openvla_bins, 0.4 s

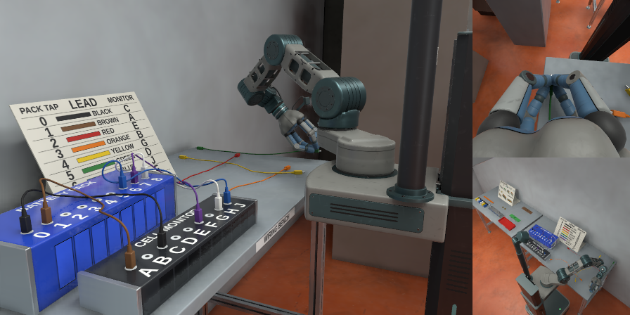R 279 -40 1506, 68 73 -11, -71 61 -35, 6, tips 0 -8 156, 9 0 157, 0 17 155, -17 0 155. Base. Camera 360, -1 -97 -23

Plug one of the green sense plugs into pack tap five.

123 119 127 132 127 131 0 128 128 128 128 128 128 128 128 128 128 128 128 128 128 128
